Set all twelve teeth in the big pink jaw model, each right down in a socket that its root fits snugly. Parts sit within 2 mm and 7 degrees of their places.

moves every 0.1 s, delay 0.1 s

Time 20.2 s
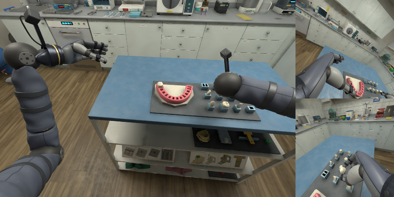C546 R580594365495574567600500507009t515530624i516562625m506545562r490543556l478541551e621557285 L461556366592535517520495402096t515512623i521394624m504394625r487393622l472396602e418609294

R447500514500494500500e467500531
R447500514500494500500
R447499515500494500500
R447499514500493501500e462501524
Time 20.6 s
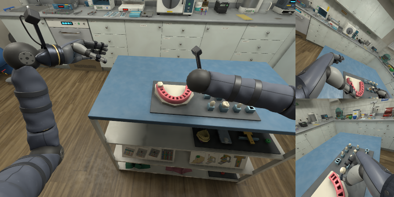C546 R557594371490574566599500516009t515530624i516562625m506545562r490543556l478541551e606558298 L461556366592535517520495402096t515512623i521394624m504394625r487393622l472396602e418609294

R447500514500493501500e461498522
R448500514501494500500
R452500513501495500500
R458499511500495500500t502510498
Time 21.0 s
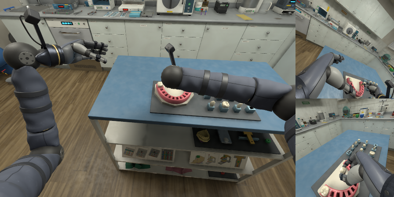C546 R534594378483574565597500525009t515530624i516562625m506545562r490543556l478541551e590558308 L461556366592535517520495402096t515512623i521394624m504394625r487393622l472396602e418609294

R470499508500496500500e475499508
R481499505e483498505
R491501502e492500502
R497502500e499501500
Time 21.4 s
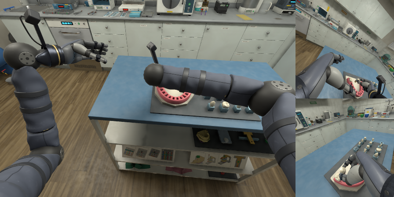C546 R520594381480574564595500530009t516530624i516562625m506545562r490543556l478541551e577559312 L461556366592535517520495402096t515512623i521394624m504394625r487393622l472396602e418609294

R500501500500499500500e501499500
R501500500
hold
hold
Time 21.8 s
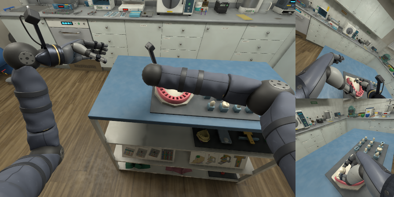C546 R519594381480574564595500531009t516530624i516562625m506545562r490543556l478541551e578558312 L461556366592535517520495402096t515512623i521394624m504394625r487393622l472396602e418609294

R500505499
R501511498
R501515499
R501517499
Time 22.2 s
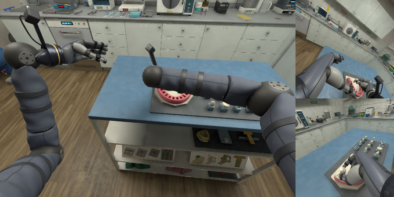C546 R520596381480574564595500531009t516530624i516562625m506545562r490543556l478541551e578560311 L461556366592535517520495402096t515512623i521394624m504394625r487393622l472396602e418609294

R500517499
R500515500
R500514500
R500514500e498503500
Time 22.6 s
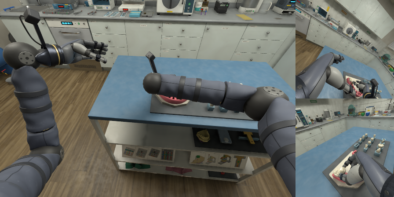C546 R520604381479574564595500531009t516530624i516562625m506545562r490543556l478541551e578565311 L461556366592535517520495402096t515512623i521394624m504394625r487393622l472396602e418609294

R500513500e497504500
R500512500t500508498i501492498e499506499
R500510499t500503499i500497499
R500506500t500499500i500501500
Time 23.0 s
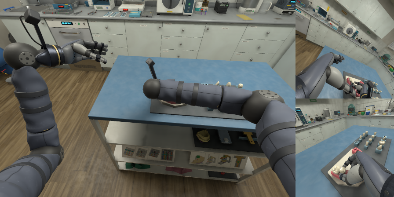C546 R520609381479574564595500531009t516530624i516562625m506545562r490543556l478541551e577566311 L461556366592535517520495402096t515512623i521394624m504394625r487393622l472396602e418609294

R500502500t500498500i500502500
Rt500497500i500503500
Rt500496500i500504500
Rt500496500i500505500m500499505r500498503l500500503
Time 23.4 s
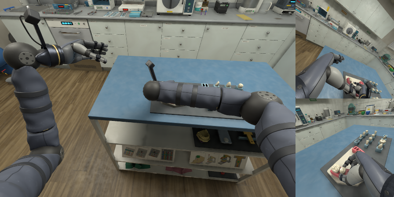C546 R519611381479574564595500531013t516527624i516565625m506545562r490543556l478541551e577567310 L461556366592535517520495402096t515512623i521394624m504394625r487393622l472396602e418609294

Rt499497500m500499506r500496505l500499503
R501499500m500501507r500499505l501498506
R500494500m500500506r500499503l501499504
R500487500i499501500m500500505r500500502l500500503
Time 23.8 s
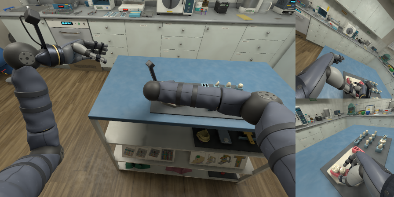C546 R520610381479574564595500531019t515523624i516570625m506544569r490541561l478540556e577567310 L461556366592535517520495402096t515512623i521394624m504394625r487393622l472396602e418609294

R500478500m500499504r500500502l500500502
R503472499r500500502e506484501
R509475499499497500500r500500502
R518482499498493499500r500500502l501500501
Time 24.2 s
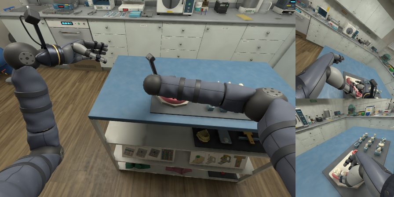C546 R520602381479574564595500531019t515523624i515571625m506543574r490541563l478540558e578563311 L461556366592535517520495402096t515512623i521394624m504394625r487393622l472396602e418609294

R531490499496489499500r500500502
R541495498495486498500r500500502e550490480
R547499498495484497500l500499501e554488474
R549499497495483497500
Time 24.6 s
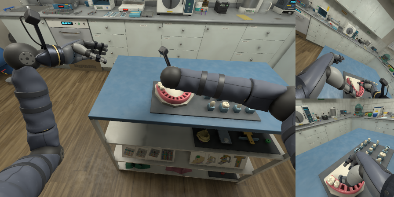C546 R534597380471578555588500547019t515523624i515571625m506543574r490540566l479540559e599557303 L461556366592535517520495402096t515512623i521394624m504394625r487393622l472396602e418609294

R549499497495482497500
R549499498495482496500
R549499498495482496500e537491465
R548499498495482495500e532489466
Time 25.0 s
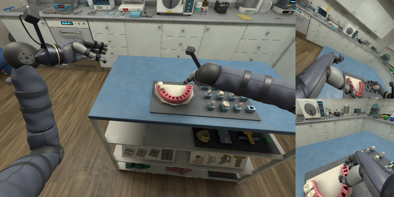C546 R552597379464583542575500566019t515523624i515571625m506543574r490540566l479539560e614555292 L461555366592535517520495402096t515512623i521394624m504394625r487393622l472396602e418609294

R548499497496482495500e526491469
R548500498496482495500e522494471
R548499498497483495500e518495474
R548499498497483494500e514495478
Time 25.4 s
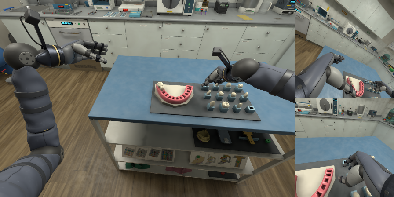C546 R572598377460588526555500583019t515523624i515571625m506543574r490540566l479539560e626552279 L461556366592535517520495402096t515512623i521394624m504394625r487393622l472396602e418609294

R548499497497482494500
R548499497498482494500
R547500497498482494500
R543501498498483494500
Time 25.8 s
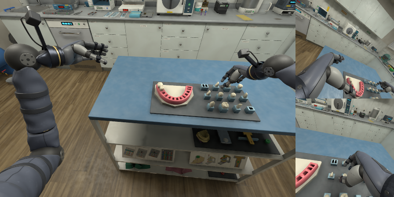C546 R596598376463592511529500596019t515523624i515571625m506543574r490540566l479539560e631551270 L461556366592535517520495402096t515512623i521394624m504394625r487393622l472396602e418609294

R536504498499486495500
R527508498500489496500
R516514499500493497500
R507519499
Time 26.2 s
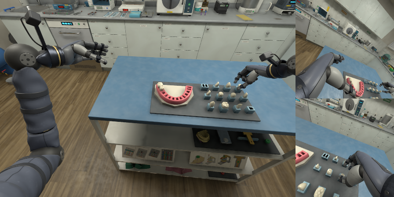C546 R610600375468595504511500599019t515523624i515571625m506543574r490540566l479539560e631554269 L461556366592535517520495402096t515512623i521394624m504394625r487393622l472396602e418609293

R502517500500499499500
R501512500
hold
hold
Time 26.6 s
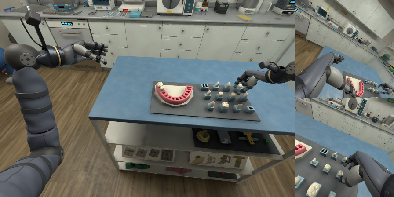C546 R611607375469595503509500600019t515523624i515571625m506543574r490540566l479539560e631556269 L461557366592535517520495402096t515512623i521394624m504394625r487393622l472396602e418609293

hold
R499507500
R499514500
R499518500e499503503
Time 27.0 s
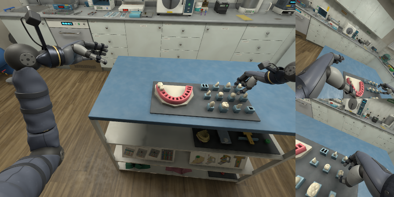C546 R611608375469595503509500600019t515523624i515571625m506543574r490540566l479539560e631556270 L461556366592535517520495402096t515512623i521394624m504394625r487393622l472396602e418609294

R500517500t500504500i500495500
R500513500t500505500
R500509500i500494500
R500504500t500504500i501494500
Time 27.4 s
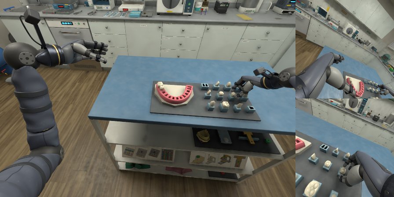C546 R611614375469595503509500600014t515527624i515567626m506543574r490540566l479539560e630557270 L461556366592535517520495402096t515512623i521394624m504394625r487393622l472396602e418609294

Rt500504500i501494500
Ri500496500
Ri500496499
Rt500506498i501492497m500500498r500500498l500501498
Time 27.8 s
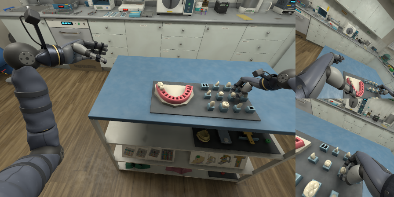C546 R611615375469595503509500600010t515529625i515564626m506543574r490540566l479539560e630557270 L461556366592535517520495402096t515512623i521394624m504394625r487393622l472396602e418609294

Rt501510497i502488496m500500497r500500497l501500497
Rt501511497m500500497l501501497
Rt501511497i502488497m500500497r500500497l501501497
R500499500m500500497r500500497
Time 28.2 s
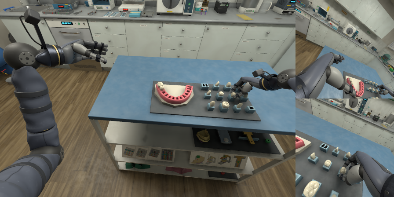C546 R611615375469595503509500600009t515530624i516563625m507544571r490540563l479539557e630557270 L461556366592535517520495402096t515512623i521394624m504394625r487393622l472396602e418609294

R500494500m500500497l500500498
R500486500i501488496m500500497r500500497l500500498
R500475499
R499466499t501511497m500500497r500501497l500501498
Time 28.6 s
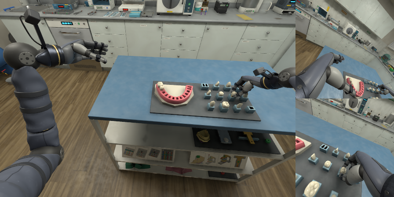C546 R611611375469595503509500600009t515529624i515562626m507544567r490540560l479540554e631556270 L461556366592535517520495402096t515512623i521394624m504394625r487393622l472396602e418609294

R493463500500502500500
R484466501500505500500i502489497m500500497r500501498l500501498
R470475501500510500500e499484502 Le500500500
R457483500500514500500
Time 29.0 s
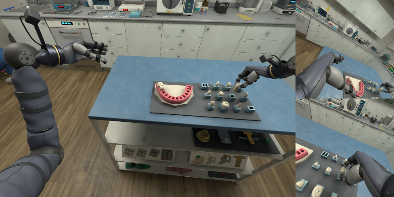C546 R606597375469595505515500599009t515529624i515562625m507544564r490541557l478541552e631550269 L461556366592535517520495402096t515512623i521394624m504394625r487393622l472396602e418609294

R447491500500516500500t501512497m500501499r499501499l500501499
R443497501500518500500
R442500501500519500500
R442500501500519500500e478492532
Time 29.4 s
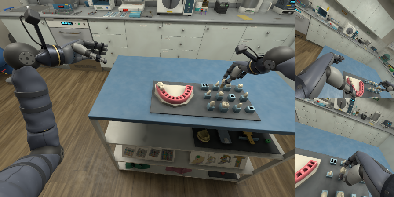C546 R584594375472595512538499592009t515529624i516562626m507545563r490542556l478542551e627547277 L461556366592535517520495402096t515512623i521394624m504394625r487393622l472396602e418609294

R442500501500518500500
R442499501500518500500
R442500501499519501500
R442500501500519501500e454495540
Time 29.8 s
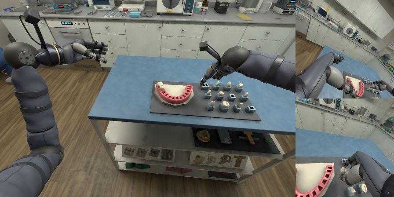C546 R563594376476595519559499581009t515529624i516562626m507545563r490542556l478542551e617545289 L461555366592535517520495402096t515512623i521394624m504394625r487393622l472396602e418609294

R442501501500519500500e448495538
R443500501500518500500e443497535
R446500500500517500500e443500529
R451499500500516500500e444500523
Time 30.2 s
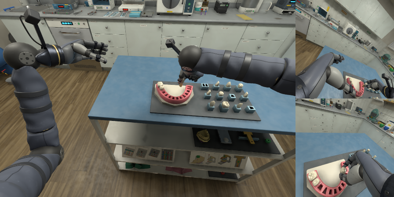C546 R536594376481595525580500559009t515529624i516562626m507545563r490542556l478542551e589543308 L461556366592535517520495402096t515512623i521394624m504394625r487393622l472396602e418609294

R463500500500512500500
R476500501500507500500
R489501500500504500500
R497501500
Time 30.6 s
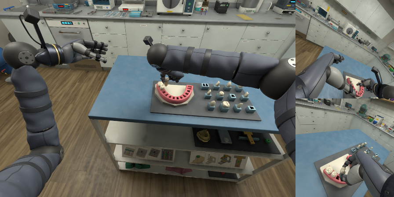C546 R522594377486595528589500546009t515529624i516562626m507545563r490542556l478542551e576544312 L461555366592535517520495402096t515512623i521394624m504394625r487393622l472396602e418609294

R500501500
hold
hold
hold
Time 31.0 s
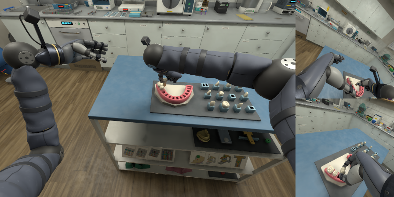C546 R521594377486595528589500545009t515529624i516562626m507545563r490542556l478542551e575544312 L461555366592535517520495402096t515512623i521394624m504394625r487393622l472396602e418609294

R501505499
R501510499
R501515499
R500517499
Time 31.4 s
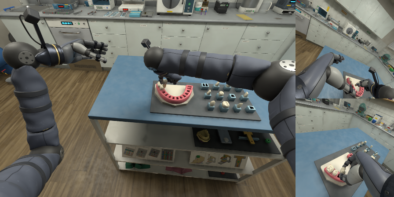C546 R521598376486595528589500545009t515529624i516562626m507545563r490542556l478542551e575546312 L461555366592535517520495402096t515512623i521394624m504394625r487393622l472396602e418609294

R500517500
R500515500
R500514500
R500513500
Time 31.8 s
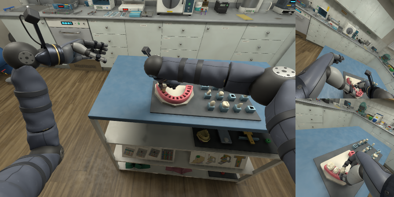C546 R522604376486595528589500545009t515529624i516562626m507545563r490542556l478542551e575549313 L461555366592535517520495402096t515512623i521394624m504394625r487393622l472396602e418609294

R500513500e499504500
R500513500t502509498i501492498r500501500e499503500
R501509500t500503499i500497499
R501507499t500499500i500501500r500499500
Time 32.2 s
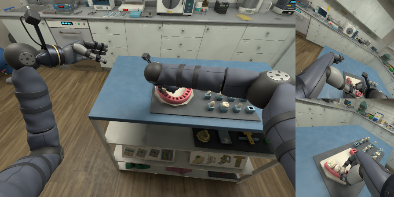C546 R521610377486595528589500546009t516529624i516562626m507545563r490542556l478542551e575552313 L461556366592535517520495402096t515512623i521394624m504394625r487393622l472396602e418609294

Rt500498500i500502500r500499500
R500501500t500497500i500503500
Rt500496500i500504500
Rt500494500i500506500m500498503r500500503l500498503
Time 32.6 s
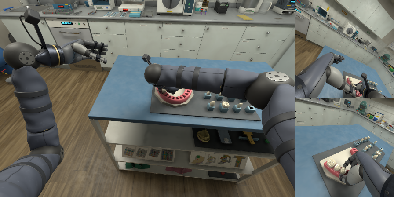C546 R522611377486595528589500545015t516526624i516566626m507545563r490542556l478542551e575553313 L461556366592535517520495402096t515512623i521394624m504394625r487393622l472396602e418609294

Rt500497500m500498507r500499504l500499503
Rt499499500m500498508r500499508l500499504
R500498500m500500506
R500493500m499501505l501498504
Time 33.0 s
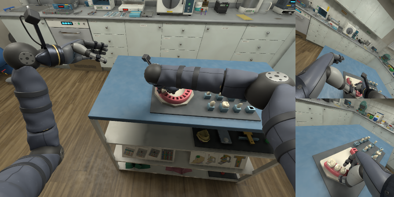C546 R521611377486595528589500545019t515523624i516571626m507542571r490540563l478541555e575553313 L461556366592535517520495402096t515512623i521394624m504394625r487393622l472396602e418609294

R500486500i499500500r500500502
R501478500l501499503
R503472500t500501500i499497499r500500501l501500502
R511475501501502501500i500498499
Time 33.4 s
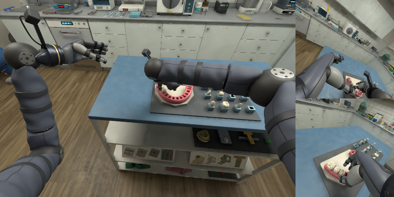C546 R522602377486595528589500545019t515523624i515571626m506543574r490540566l479539559e576549312 L461556366592535517520495402096t515512623i521394624m504394625r487393622l472396602e418609294

R520482503502504501500i500499500l500500501e516488495
R534491505504506502500
R545497507505508502500
R552500507506509503500
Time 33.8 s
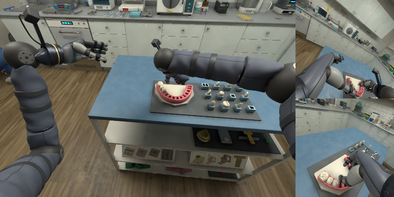C546 R533597378486593533592500539018t515524624i515570626m506543574r490540566l479539559e582545311 L461555366592535517520495402096t515512623i521394624m504394625r487393622l472396602e418608294

R553501508507509503500e535502485
R553501508507510502500e531500485
R553500508507510502500e528500485
R553500508507510501500
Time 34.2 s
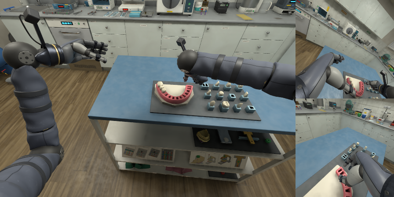C546 R555597382488589544597500526018t515524624i515570626m506543574r490540566l478539559e596547305 L461555366592535517520495402096t515512623i521394624m504394625r487393622l472396602e418609294

R553500508507510501500
R554500508507510501500
R553501508507509501500e520502485
R553501508507509500500
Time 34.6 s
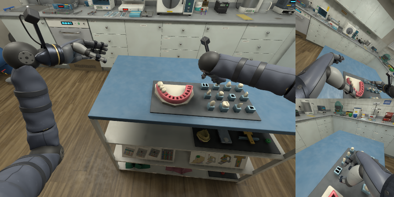C546 R578597386493584554599500512018t515524624i515570626m506543574r490540566l478539559e607549298 L461555366592535517520495402096t515512623i521394624m504394625r487393622l472396602e418609294

R552500508507510500500
R551501507507510500500
R548501507507509500500e510502491
R541504506506507500500
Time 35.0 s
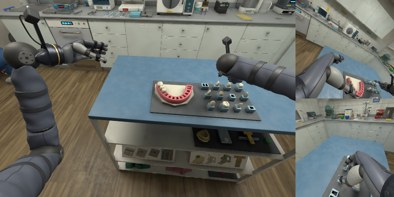C546 R601597390501578563600500498018t515524624i515570626m506543574r490540566l478539559e614551292 L461555366592535517520495402096t515512623i521394624m504394625r487393622l472396602e418609294

R530508505504506500500
R518516502502504500500
R508520502
R502518500501500499500
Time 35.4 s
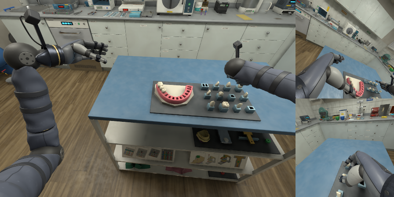C546 R612602392506575566600500491018t515524624i515570626m506543574r490540566l478539559e616553291 L461556366592535517520495402096t515512623i521394624m504394625r487393622l472396602e418609294

R500512500
hold
hold
hold
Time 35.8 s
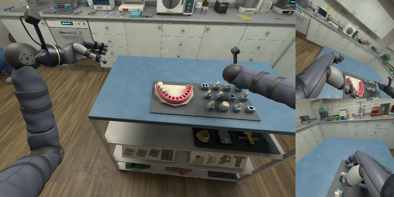C546 R612607392506574567600500491018t515524624i515570626m506543574r490540566l478539559e615556291 L461556366592535517520495402096t515512623i521394624m504394625r487393622l472396602e418609294

hold
R499507500
R499513500
R499517500
R499516500t500504500i500494500e496504504
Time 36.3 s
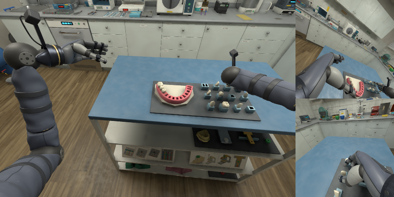C546 R612610392506574567600500491018t515524624i515570626m506543574r490540566l478539559e615558291 L461556366592535517520495402096t515512623i521394624m504394625r487393622l472396602e418609294

R500514500t500505500
R500509499i500493500
R500505499t500504500i501493500
Rt500504500i501493500
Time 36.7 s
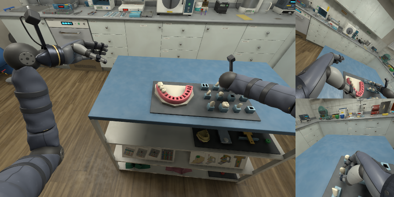C546 R612616392506574567600500491010t515529624i515563626m506543574r490540566l478539559e614560292 L461556366592535517520495402096t515512623i521394624m504394625r487393622l472396602e418609294

Rt500504500i500498499
Rt500503499i500494498
Rt500507498i501490497m500500498r500500498l500500498
Rt501511497i502486496m500500497r500500497l501500497
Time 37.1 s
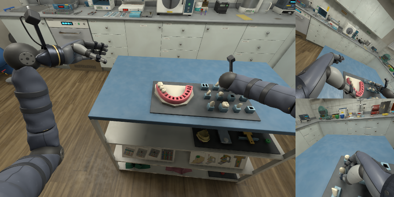C546 R612616392506574567600500491008t515530625i515562626m506544574r490540566l478539559e614560292 L461556366592535517520495402096t515512623i521394624m504394625r487393622l472396602e418609294

hold
Rm500500497r500500497l501501497
R499499500m500500497r500500497
R499494500m500500497l500500498
R499487500m500500497r500500497l500500498
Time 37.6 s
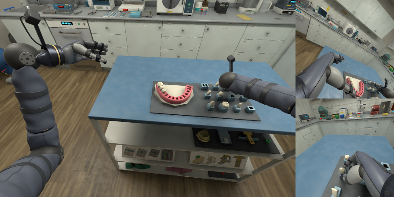C546 R612616392506574567600500491007t515530624i515561626m506544570r490540562l479540555e614560292 L461556366592535517520495402096t515512623i521394624m504394625r487393622l472396602e418609294

R499477500
R499469500t501511497m500500497r500501497l500501498
R496465499
R490467497500498500500m500500497r500501498l500501498e504484497
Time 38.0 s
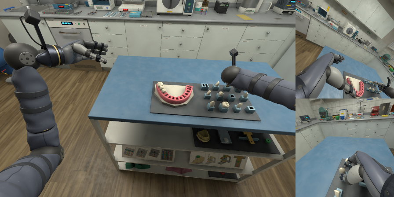C546 R611605392506574567600500491007t515530624i515560626m506544567r490541558l479540553e615555291 L461556366592535517520495402096t515512623i521394624m504394625r487393622l472396602e418609294

R478473495500494500500e504485497
R467480491500491500500m500500497r500501499l500501499e504489497
R457490489500488500500e502495498
R452495489500487500500e500498500
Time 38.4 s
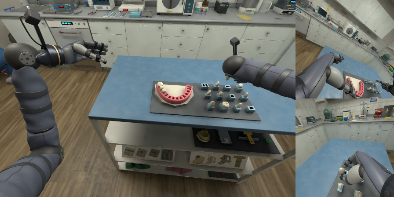C546 R603595390501574567600500499007t515530624i515560626m506544564r490541557l478541551e617550290 L461556366592535517520495402096t515512623i521394624m504394625r487393622l472396602e418609294

R449499488500487500500m500501499r500501499e497499503
R448500488500486500500e495499505
R448500488500486500500e494500506
R449500488500486500500e492501508
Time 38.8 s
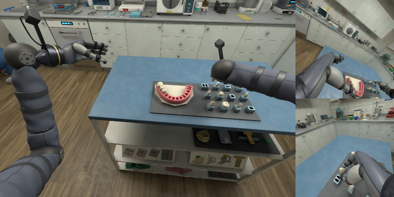C546 R581594385488574566598499518008t515530624i515560626m506545562r490543556l478542551e616550290 L461556366592535517520495402096t515512623i521394624m504394625r487393622l472396602e418609294

R450500488500486500500e491499508
R449500488500486500500e489499510
R449500488500487499500e486498512
R449500488500487499500e485501513
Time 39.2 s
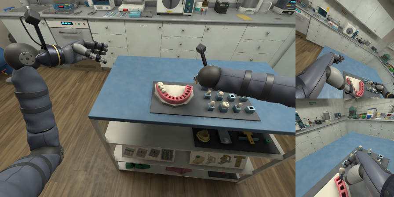C546 R559594380475574562593499538008t515530624i515560626m506545562r490543556l478542551e612550294 L461556366592535517520495402096t515512623i521394624m504394625r487393622l472396602e418609294

R449500488500486500500e484501512
R450500488500486500500e484500512
R457499490500488500500e484500511
R465499492500491500500e487500509
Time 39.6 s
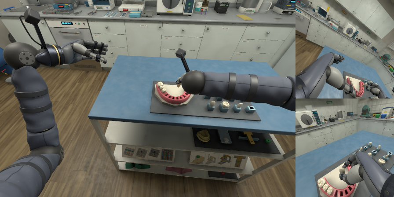C546 R537594374464574556583498555008t515530624i515560626m506545562r490543556l478542551e605549300 L461556366592535517520495402096t515512623i521394624m504394625r487393622l472396602e418609294

R477500495500494500500e491501506
R487500497500496500500e496501503
R495502498e498500501
R499503499
